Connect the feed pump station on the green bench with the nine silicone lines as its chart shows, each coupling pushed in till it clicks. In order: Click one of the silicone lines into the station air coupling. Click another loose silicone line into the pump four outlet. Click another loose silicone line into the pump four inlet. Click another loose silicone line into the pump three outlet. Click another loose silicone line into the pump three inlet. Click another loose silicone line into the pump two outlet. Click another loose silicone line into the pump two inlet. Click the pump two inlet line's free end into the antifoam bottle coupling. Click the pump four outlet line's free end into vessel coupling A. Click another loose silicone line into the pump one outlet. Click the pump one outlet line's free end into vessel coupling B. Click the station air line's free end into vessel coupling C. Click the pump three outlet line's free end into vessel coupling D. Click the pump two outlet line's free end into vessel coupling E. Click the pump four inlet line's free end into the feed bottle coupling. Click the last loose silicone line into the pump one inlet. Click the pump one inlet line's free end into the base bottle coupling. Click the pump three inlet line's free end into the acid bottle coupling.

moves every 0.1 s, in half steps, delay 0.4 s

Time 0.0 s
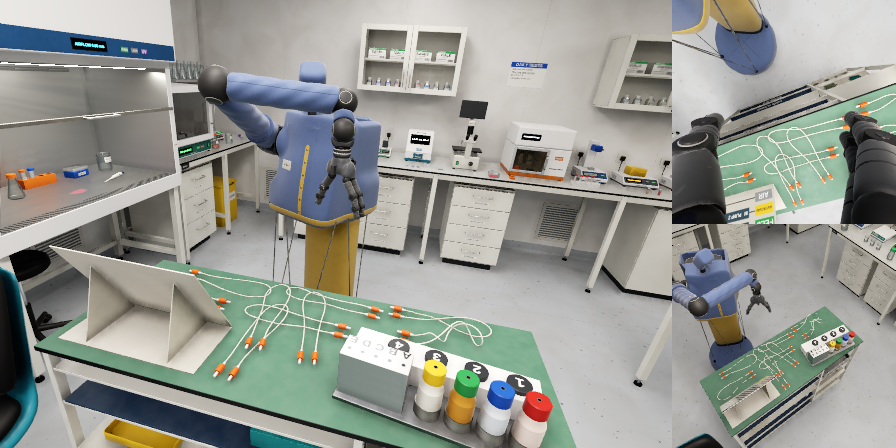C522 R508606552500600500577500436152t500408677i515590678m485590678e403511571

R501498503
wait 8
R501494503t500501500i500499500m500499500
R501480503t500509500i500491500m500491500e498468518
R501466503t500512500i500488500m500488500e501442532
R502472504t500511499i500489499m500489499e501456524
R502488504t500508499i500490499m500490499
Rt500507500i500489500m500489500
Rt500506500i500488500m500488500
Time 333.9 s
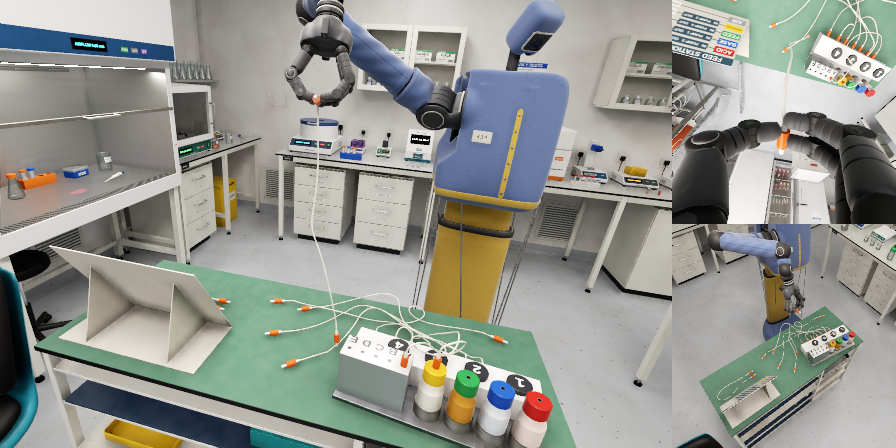C522 R489513451491591460599506491003t500485660i515508660m485514662e481448592

R552562519519500496500
R563562524519500496500t500514491m500486492
R567564525519500496500t500513492m500487493
R569564523517500496500
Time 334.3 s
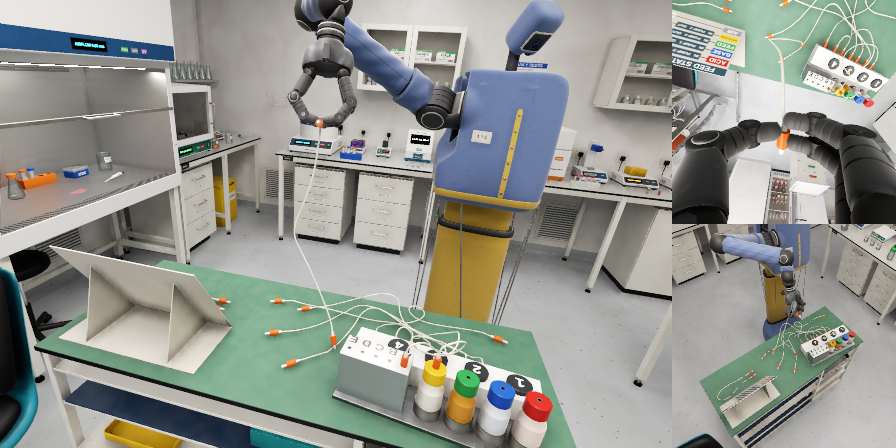C522 R491524451493594466600505492003t500485660i515508660m485514662e481450587

R560550518511500498500t500515490i500490494m500485492e506508466
R545534512508500498500t500516489i500489493m500484491e505504474
R526514507t500518488i500488492m500483490
R511500502t500514491i500490494m500486492
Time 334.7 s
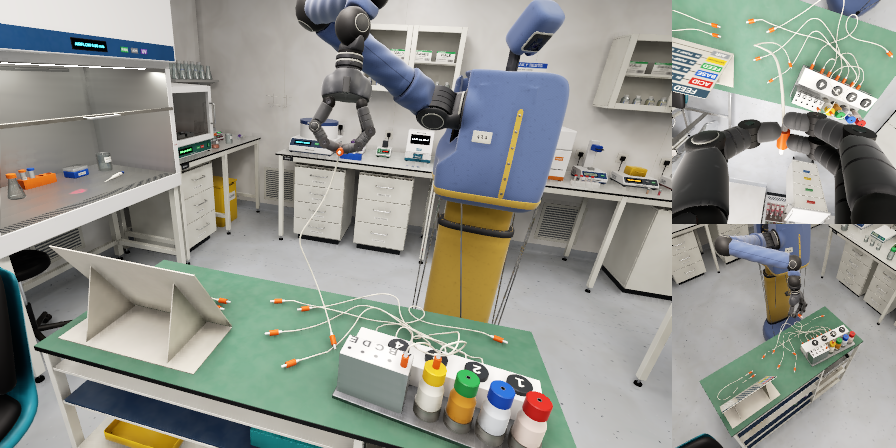C522 R503538456496598480600503492003t500485660i515508660m485514662e483451579

Rt500513492i500491495m500487493
hold
hold
hold
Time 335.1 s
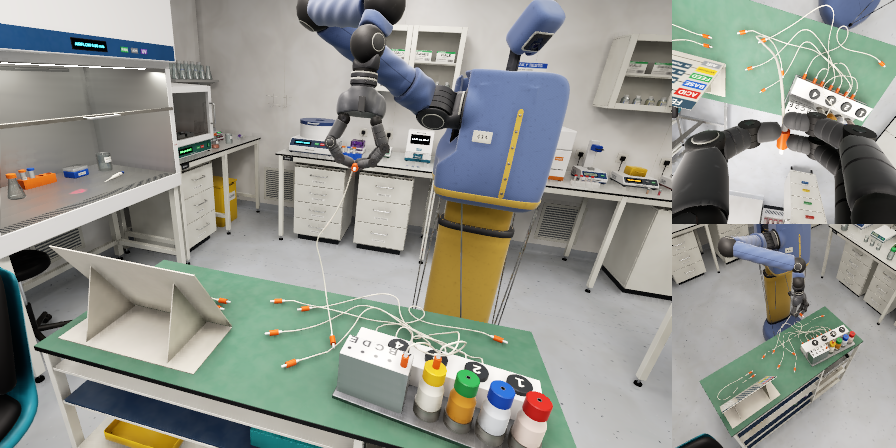C522 R512547458496599486600502492003t500485660i515508660m485514662e484451574

hold
hold
hold
hold
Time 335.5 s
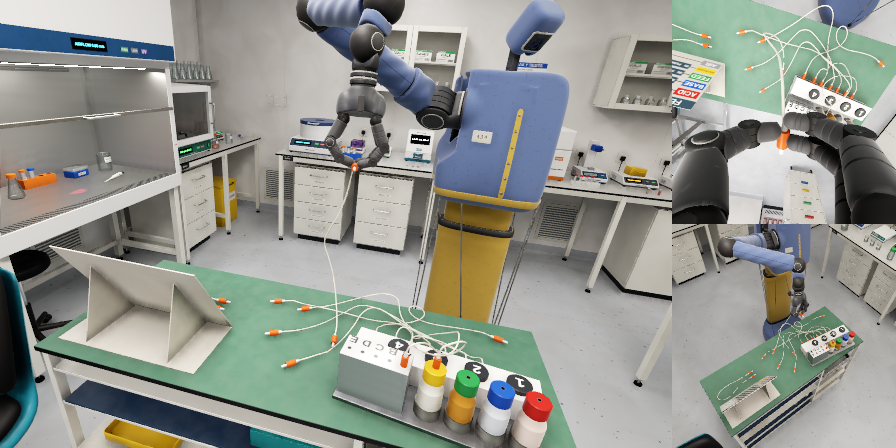C522 R512547458497599486600502492003t500485660i515508660m485514662e484451574

hold
hold
hold
hold
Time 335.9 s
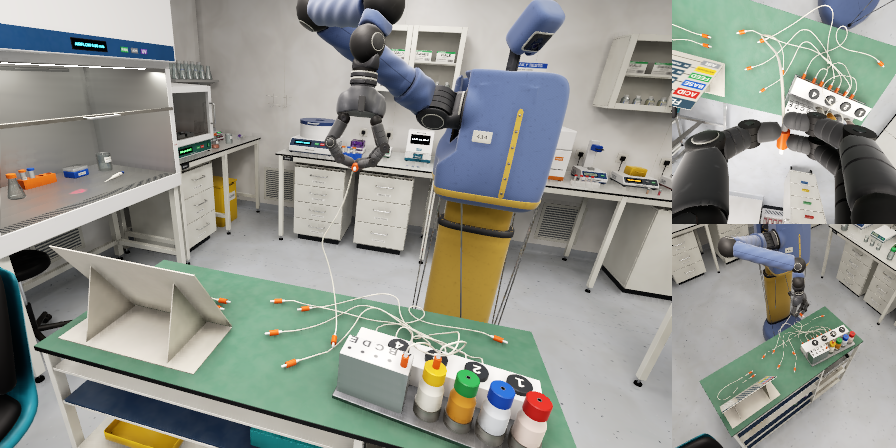C522 R512547458497599486600502492003t500485660i515508660m485514662e484451574

hold
hold
hold
hold
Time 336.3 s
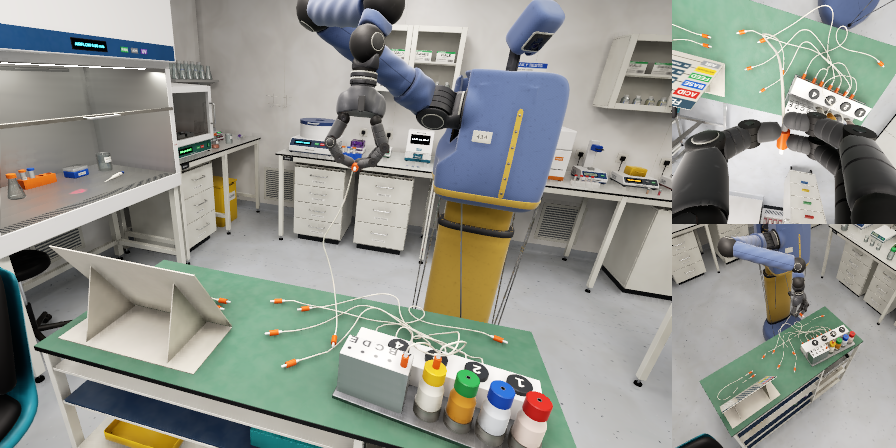C522 R512547458497599486600502492003t500485660i515508660m485514662e484451574

hold
hold
hold
hold
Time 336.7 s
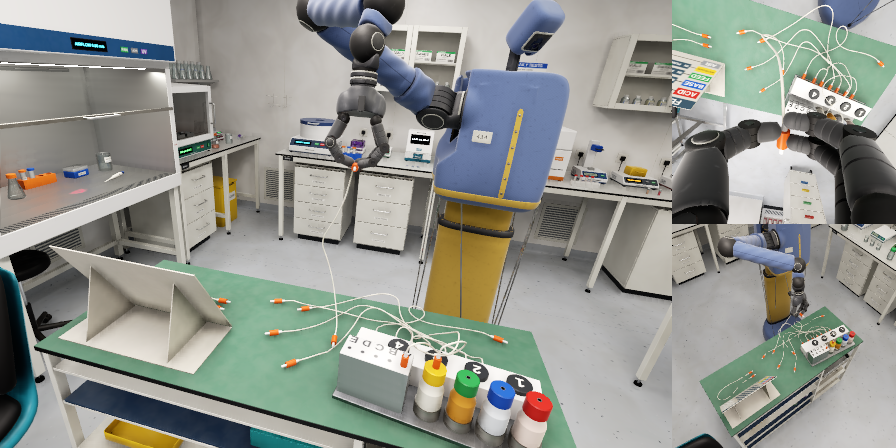C522 R512547458497599486600502492003t500485660i515508660m485514662e484451574

hold
R512508508
R522520517502500501500
R537538531503504502500
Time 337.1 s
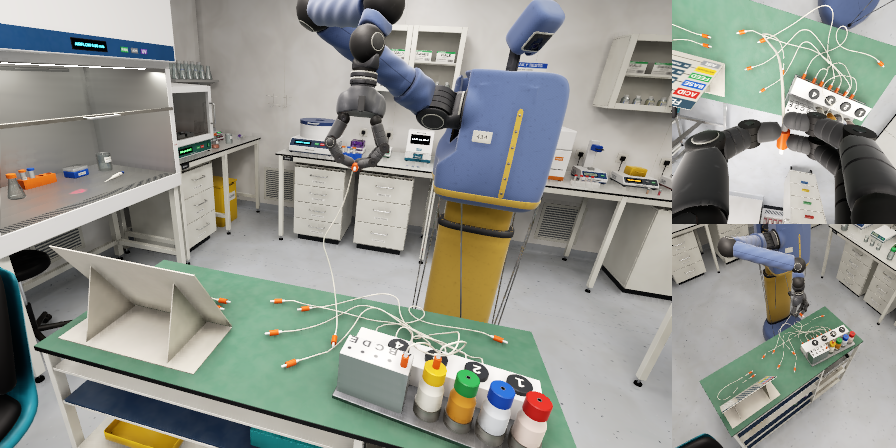C522 R512547458497599486600502492003t500485660i515508660m485514662e484451574

R552556541507506504500
R566572545508508505500t500514491m500486492e502514471
R578580546510510507500t500516490i500490494m500485492e509512456
R588582538510508507500t500517489i500488493m500483491e517514437
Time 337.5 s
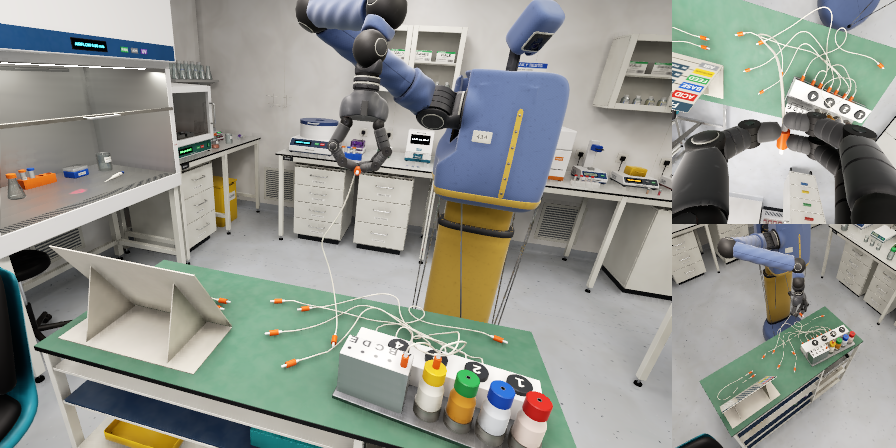C522 R515550460496599487600503492003t500485660i515508660m485514662e483452574

R592582527510508507500t500518488i500488492m500483490e526516419
R597580515510508507500e536516404
R600578508508508505500e546520396
R601576499507506507500
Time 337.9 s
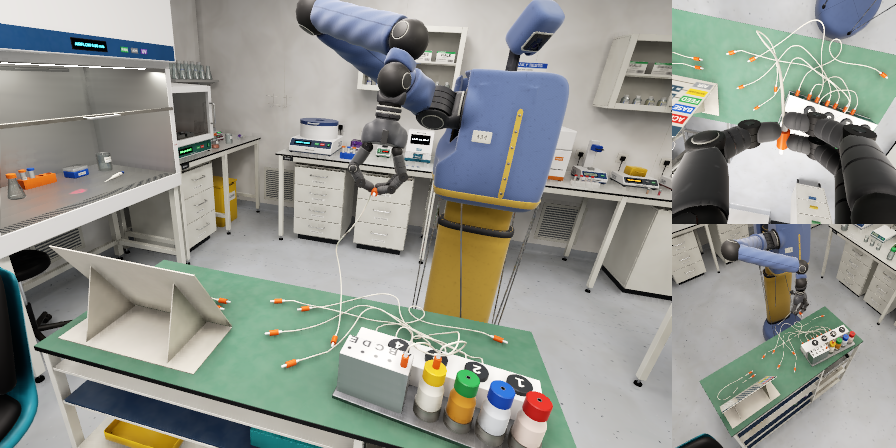C522 R527564469492599492599507486003t500485660i515508660m485514662e484454568

R603576495507506507500
R602576490506506506500
R601576484504506505500e572542389
R597576479504504505500e579544394
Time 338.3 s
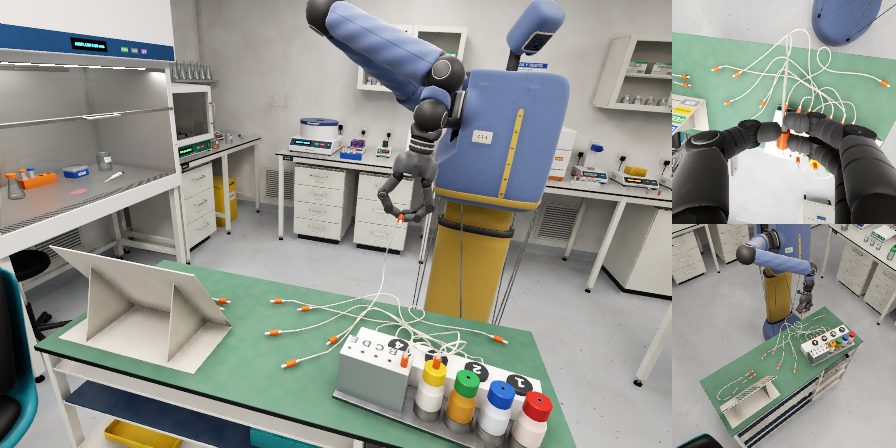C522 R549585472485599500597514481003t500485660i515508660m485514662e493456547

R597576475504504505500e584552397
R599578472504504505500e586562401
R596576469502502504500e586564411
R593576467501502506500e589566417
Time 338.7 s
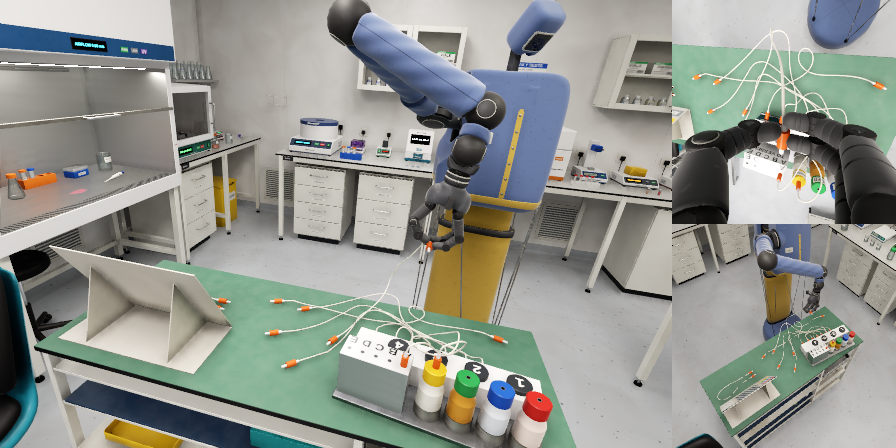C522 R568600470481598505595520477003t500485660i515508660m485514662e508463521

R591580466500502504500e592572424
R587580461501502503500e588574433
R582582458499502502500e586578441
R580586457499502502500e589576448
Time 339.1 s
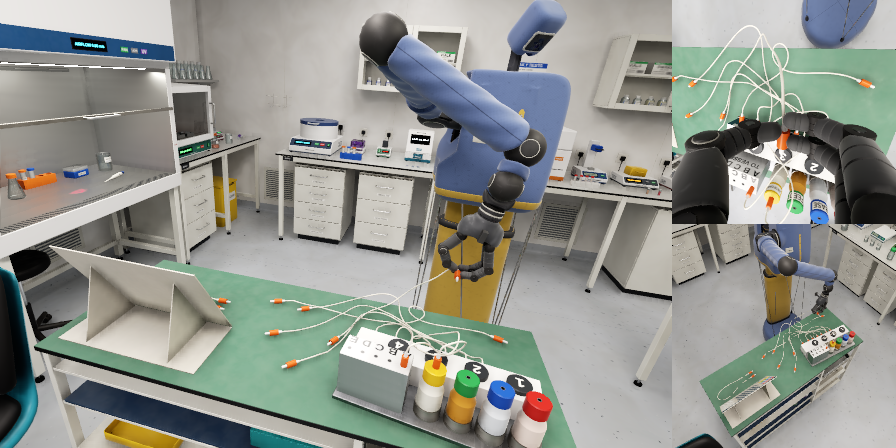C522 R591619462476597509594525475003t500485660i515508660m485514662e529475499

R574588455499502502500
R565594451497502501500
R548596448
R521584442
